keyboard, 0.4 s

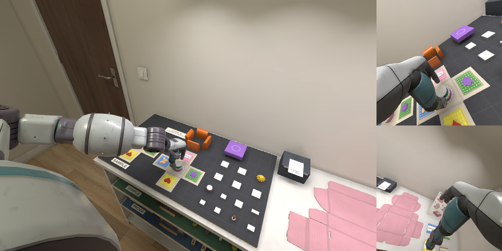R 695 189 64, 0 100 0, 63 0 77, 119, tips 21 -14 152, 30 130 154, 6 130 155. L -50 658 576, 0 100 0, -50 0 -87, 31, tips 22 -22 153, 22 -93 154, 9 -54 85. Base. Head 39 37. Camera 723, 0 60 80, 100 0 0

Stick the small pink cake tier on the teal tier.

L> d36 r10 s32 x1 thumb 0 -1 0 middle 0 0 5
